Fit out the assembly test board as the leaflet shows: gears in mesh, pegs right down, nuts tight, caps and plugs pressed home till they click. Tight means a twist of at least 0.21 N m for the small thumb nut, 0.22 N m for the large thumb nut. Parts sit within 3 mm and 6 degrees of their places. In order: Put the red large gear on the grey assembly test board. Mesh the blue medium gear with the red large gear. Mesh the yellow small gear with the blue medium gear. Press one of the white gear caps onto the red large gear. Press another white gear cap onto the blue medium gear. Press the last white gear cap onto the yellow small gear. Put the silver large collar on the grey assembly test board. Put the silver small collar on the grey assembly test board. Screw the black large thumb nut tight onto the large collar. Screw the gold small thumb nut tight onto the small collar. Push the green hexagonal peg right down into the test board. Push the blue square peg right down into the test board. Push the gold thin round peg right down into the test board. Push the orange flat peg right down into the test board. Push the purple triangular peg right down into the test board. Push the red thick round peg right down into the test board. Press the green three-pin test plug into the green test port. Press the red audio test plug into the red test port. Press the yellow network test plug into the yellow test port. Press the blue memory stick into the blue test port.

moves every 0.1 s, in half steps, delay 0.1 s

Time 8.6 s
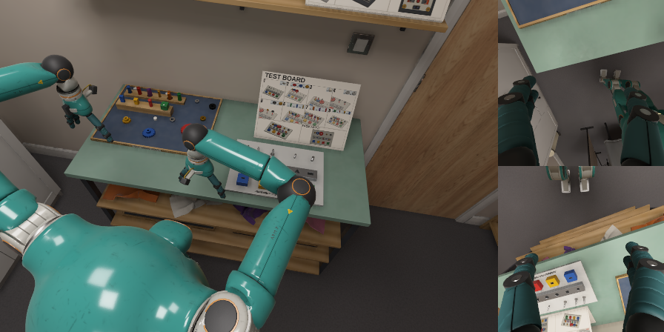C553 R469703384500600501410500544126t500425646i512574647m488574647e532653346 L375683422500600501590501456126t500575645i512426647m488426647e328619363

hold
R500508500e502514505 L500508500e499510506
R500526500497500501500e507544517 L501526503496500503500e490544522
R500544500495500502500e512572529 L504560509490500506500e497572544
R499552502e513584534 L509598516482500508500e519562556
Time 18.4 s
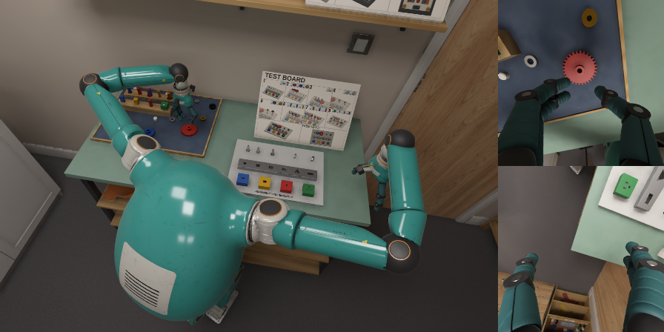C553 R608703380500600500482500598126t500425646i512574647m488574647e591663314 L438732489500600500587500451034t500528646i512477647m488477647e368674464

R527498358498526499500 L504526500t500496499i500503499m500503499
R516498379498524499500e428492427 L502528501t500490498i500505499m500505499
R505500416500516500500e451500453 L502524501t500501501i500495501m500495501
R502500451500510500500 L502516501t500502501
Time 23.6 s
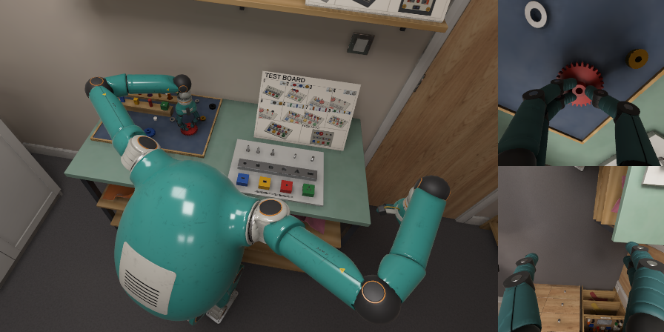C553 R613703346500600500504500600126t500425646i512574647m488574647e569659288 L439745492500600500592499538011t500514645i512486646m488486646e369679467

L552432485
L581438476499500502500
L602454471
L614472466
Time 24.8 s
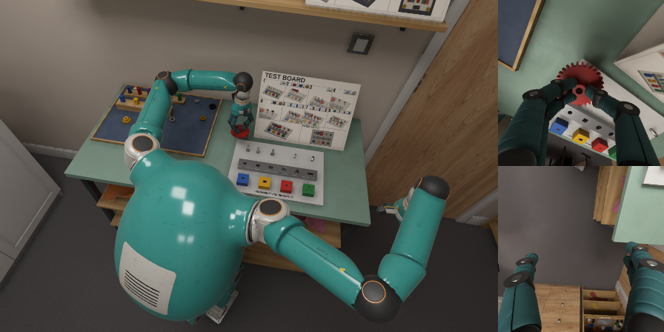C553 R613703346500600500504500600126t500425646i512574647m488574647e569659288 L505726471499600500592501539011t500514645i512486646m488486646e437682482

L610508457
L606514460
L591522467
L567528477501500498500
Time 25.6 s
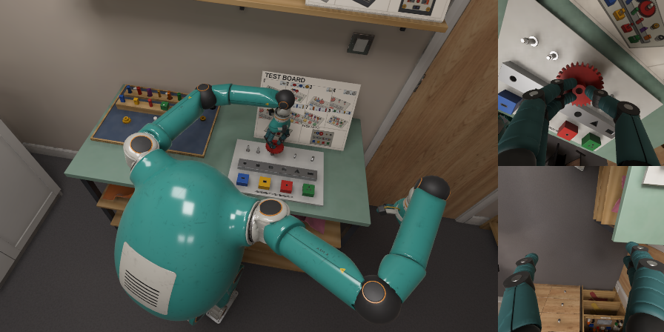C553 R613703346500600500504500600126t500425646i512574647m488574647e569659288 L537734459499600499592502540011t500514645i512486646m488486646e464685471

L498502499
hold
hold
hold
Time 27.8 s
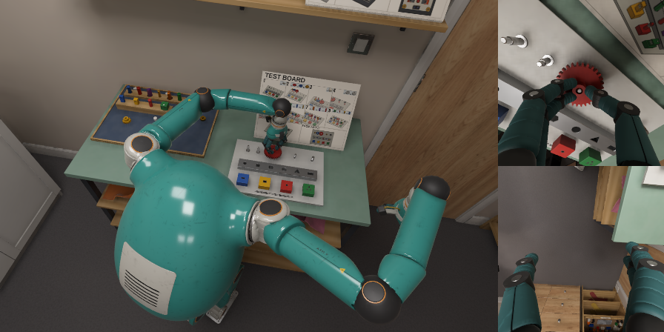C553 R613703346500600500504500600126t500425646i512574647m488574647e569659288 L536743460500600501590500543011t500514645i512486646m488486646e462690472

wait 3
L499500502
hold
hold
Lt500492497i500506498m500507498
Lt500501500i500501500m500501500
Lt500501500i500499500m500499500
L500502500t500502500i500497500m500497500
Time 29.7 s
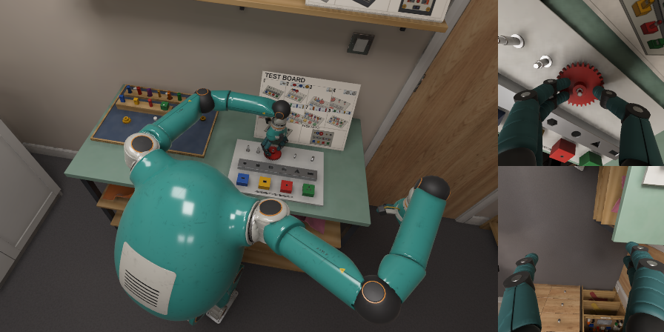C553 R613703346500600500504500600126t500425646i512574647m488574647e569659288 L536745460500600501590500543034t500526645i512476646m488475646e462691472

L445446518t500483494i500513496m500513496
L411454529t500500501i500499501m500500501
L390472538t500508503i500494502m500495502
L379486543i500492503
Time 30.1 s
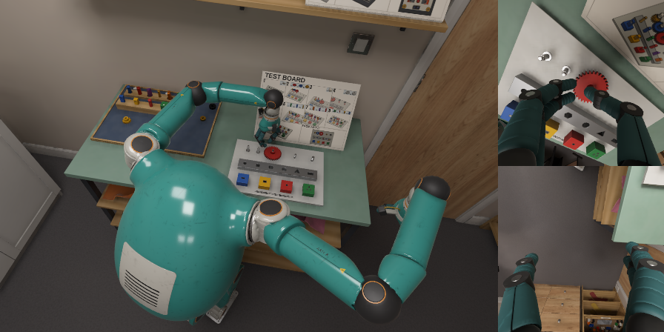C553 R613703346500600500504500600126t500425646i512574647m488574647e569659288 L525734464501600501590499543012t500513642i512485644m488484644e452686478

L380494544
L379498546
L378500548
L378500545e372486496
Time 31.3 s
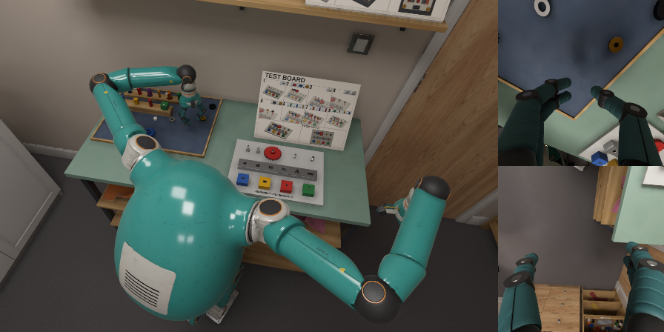C553 R613703346500600500504500600126t500425646i512574647m488574647e569659288 L442732489500600501590499543028t500523645i512478647m488478646e371676467

L371502503
L374506493e445440397
L378512486e457448399
R500500500 L396518482e471460416
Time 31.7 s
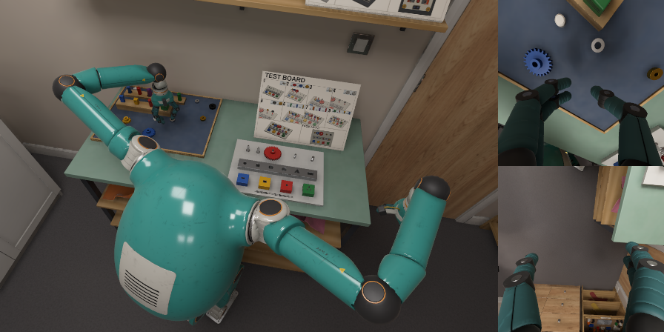C553 R613703346500600500504500600126t500425646i512574647m488574647e569659288 L414733490500600501590500543028t500523645i512478647m488478646e355662445

L421524482
L449524488
L475520496
L492514498
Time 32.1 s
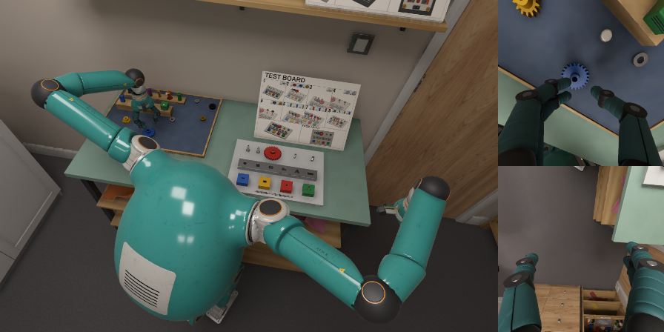C553 R613703346500600500504500600126t500425646i512574647m488574647e569659288 L396738486500600500590500543028t500523645i512478647m488478646e351656431

L498506499
hold
L500502500
hold
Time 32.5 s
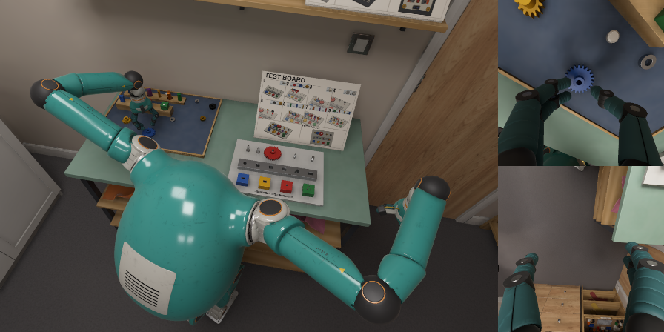C553 R613703346500600500504500600126t500425646i512574647m488574647e569659288 L394739486500600501590500543028t500523645i512478647m488478646e351655431

hold
hold
L498512499501498498500
L498524499
L499528497
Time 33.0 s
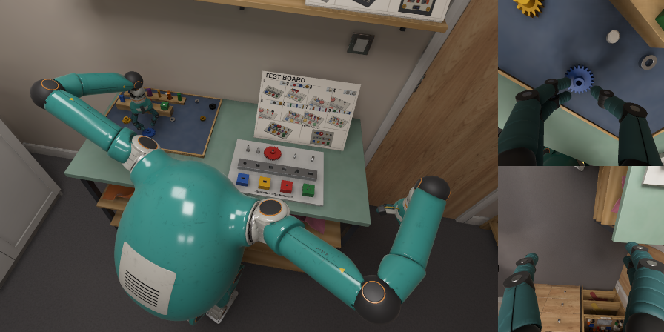C553 R613703346500600500504500600126t500425646i512574647m488574647e569659288 L394741486500600501590499543028t500523645i512478647m488478646e351655431

L501526498
L500518500
L500512500
hold
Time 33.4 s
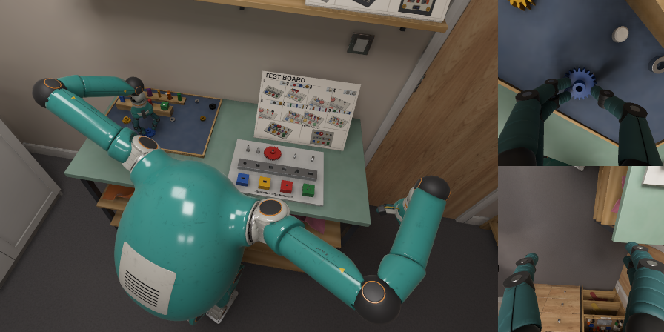C553 R613703346500600500504500600126t500425646i512574647m488574647e569659288 L394746485500600501590499543028t500523645i512478647m488478646e351656433

L500504500
hold
hold
hold
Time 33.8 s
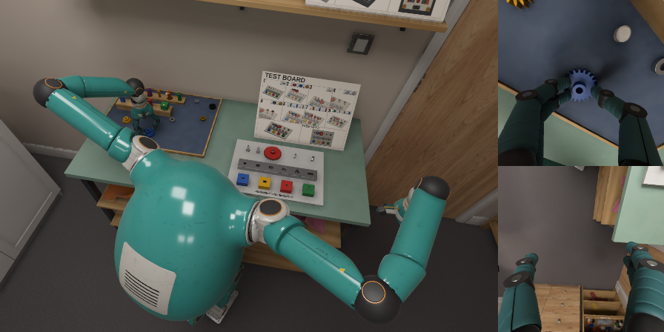C553 R613703346500600500504500600126t500425646i512574647m488574647e569659288 L394747485500600501590499543028t500523645i512478647m488478646e351656433

Lt500495500i500505500m500504500
hold
Lt500495500i500505500m500504500
Lt500495500i500505500m500505500
Lt500495500i500505500
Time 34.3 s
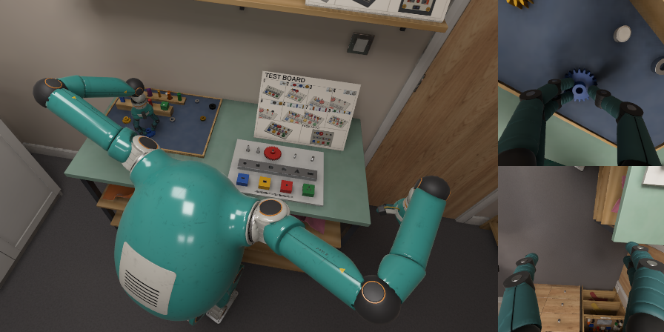C553 R613703346500600500504500600126t500425646i512574647m488574647e569659288 L394747485500600501590499543019t500518645i512482647m488482646e351656433

Lt500495500i500505500m500505500
Lt500501500i500501500m500505500
Lt500497498i500503498m500502499
Lt500490496i500508497m500506498
Lt500483493i500512495m500509496
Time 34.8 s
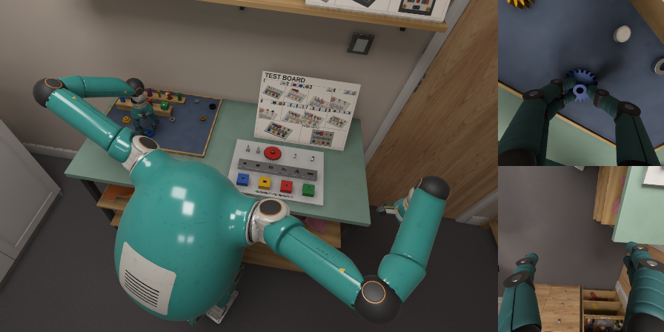C553 R613703346500600500504500600126t500425646i512574647m488574647e569659288 L394747485500600501590499543014t500517646i512485647m488486647e351656433

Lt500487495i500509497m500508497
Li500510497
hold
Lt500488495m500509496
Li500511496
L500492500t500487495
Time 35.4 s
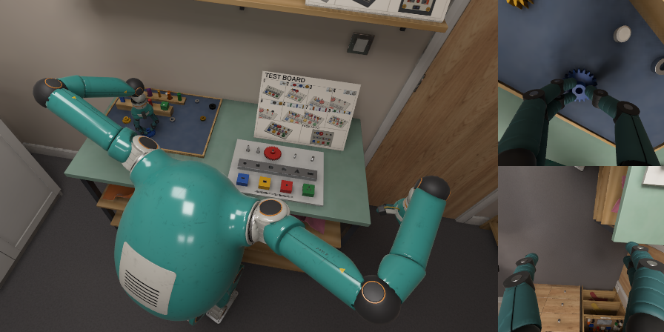C553 R613703346500600500504500600126t500425646i512574647m488574647e569659288 L394747485500600501590499543011t500514645i512486647m488486646e351656433

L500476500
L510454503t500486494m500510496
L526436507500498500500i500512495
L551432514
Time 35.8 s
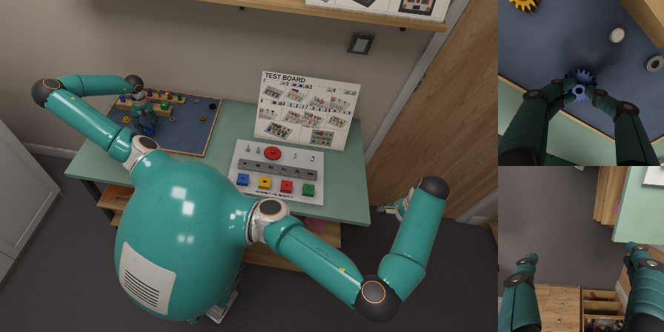C553 R613703346500600500504500600126t500425646i512574647m488574647e569659288 L395742486500600501590499543011t500514645i512486647m488486646e351655432

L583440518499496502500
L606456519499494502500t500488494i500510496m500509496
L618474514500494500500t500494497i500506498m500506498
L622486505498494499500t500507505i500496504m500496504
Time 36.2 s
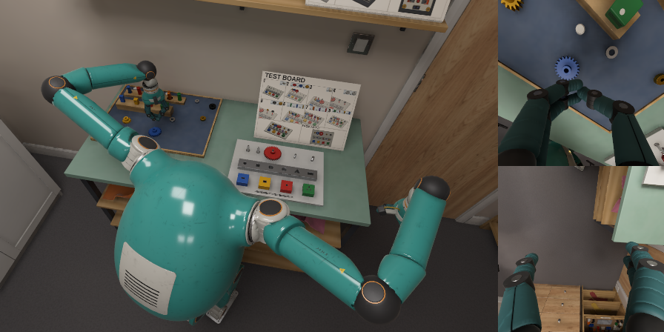C553 R613703346500600500504500600126t500425646i512574647m488574647e569659288 L412729489500600501589500546000t500503640i512495643m488494643e354660443

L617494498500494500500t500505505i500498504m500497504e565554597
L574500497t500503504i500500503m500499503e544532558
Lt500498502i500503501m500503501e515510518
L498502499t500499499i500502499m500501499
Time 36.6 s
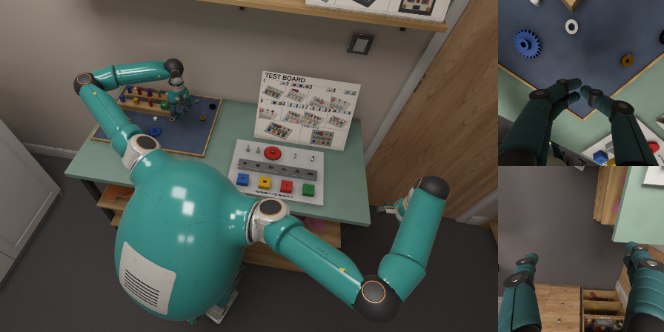C553 R614703346500600500504500600126t500425646i512574647m488574647e569659288 L435727490500600501587500549000t500507645i512493647m488492647e365671462

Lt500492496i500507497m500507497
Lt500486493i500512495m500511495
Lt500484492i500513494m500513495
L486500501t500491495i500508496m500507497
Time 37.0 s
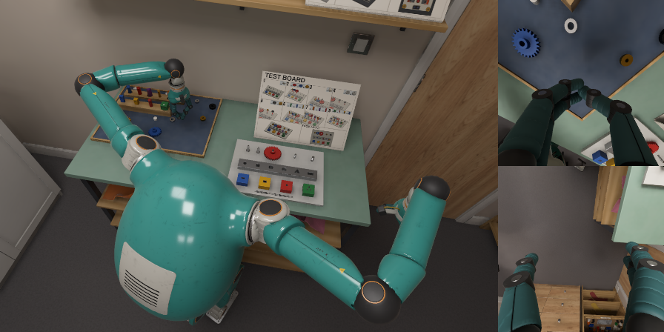C553 R613703346500600500504500600126t500425646i512574647m488574647e569659288 L435727490500600501587500550000t500503644i512497646m488496645e365672462

L464500503t500505499i500495499m500495500
L435504503t500518501i500485500m500484501
L409508500t500520502i500484501m500483501
L394516494t500515502i500485501m500486501
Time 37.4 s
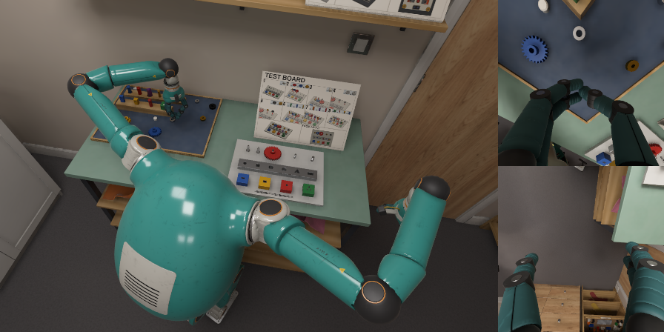C553 R613703346500600500504500600126t500425646i512574647m488574647e569659288 L427727490500600501587500550000t500508643i512493645m488492645e360668456

L389528490i500491501
L413538489
L441544491
L470538493
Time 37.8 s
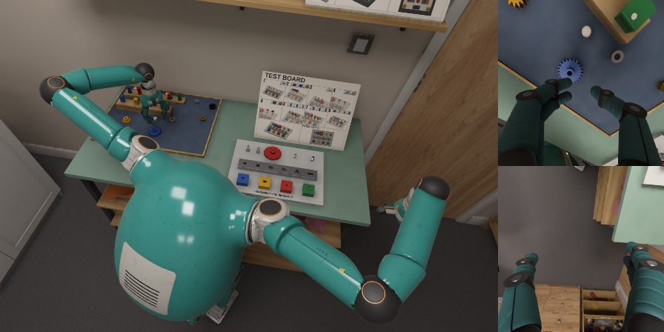C553 R613703346500600500504500600126t500425646i512574647m488574647e569659288 L405733488500600501587499550028t500523645i512478646m488478646e352658437

L488526498e496506498
L497514501
hold
L500502500
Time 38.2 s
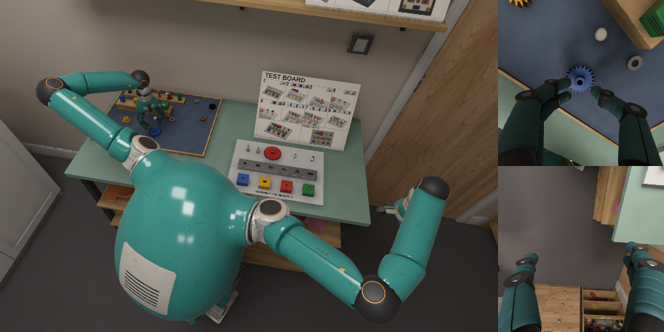C553 R613703346500600500504500600126t500425646i512574647m488574647e569659288 L401739488500600501587500549028t500523645i512478646m488478646e352658436

hold
hold
L501512498
L501524498498500499500
L501528498
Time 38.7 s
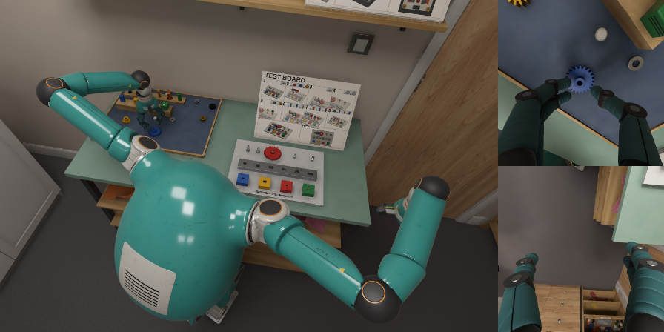C553 R613703346500600500504500600126t500425646i512574647m488574647e569659288 L401741487500600501587500549028t500523645i512478646m488478646e352658436

L500526500
L500520500
L500512500
L500506500
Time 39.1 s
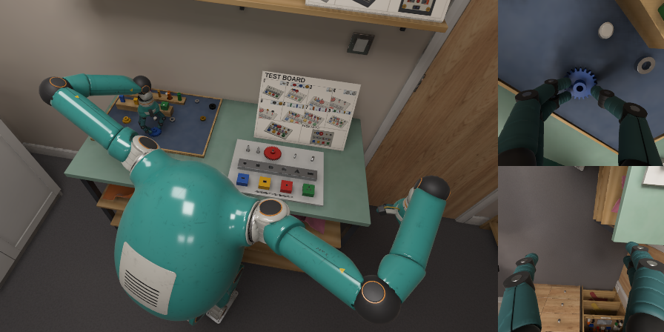C553 R613703346500600500504500600126t500425646i512574647m488574647e569659288 L401746487500600500587500549028t500523645i512478646m488478646e352659438

L500504500
hold
hold
hold
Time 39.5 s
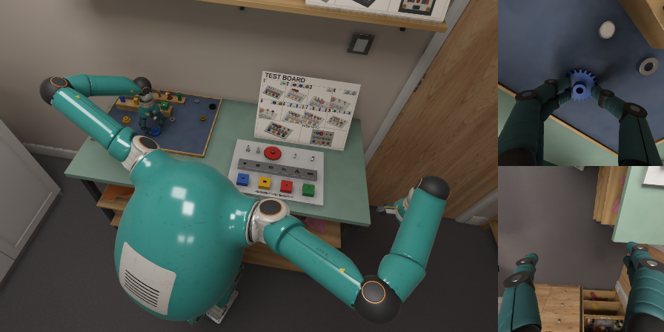C553 R613703346500600500504500600126t500425646i512574647m488574647e569659288 L401747487500600500587500549028t500523645i512478646m488478646e352659439

Lt500495500i500505500m500504500
hold
Lt500495500i500505500m500504500
Lt500495500i500505500m500504500
Lt500495500i500505500m500504500
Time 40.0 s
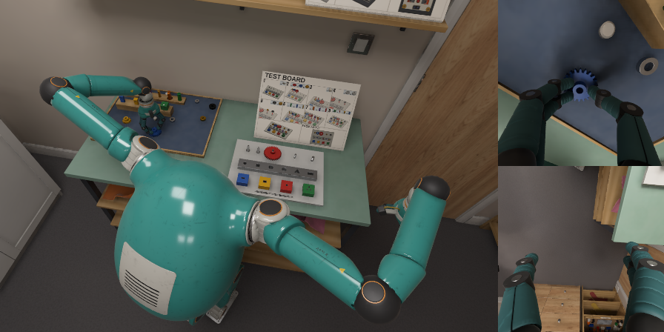C553 R613703346500600500504500600126t500425646i512574647m488574647e569659288 L401747487500600500587500549019t500518645i512483647m488482646e352659439

Lt500495500i500505500m500504500
Lt500501500i500500499m500504500
Lt500498499i500502499m500501500
Lt500492497i500507498m500504499
Lt500485494i500511497m500508497
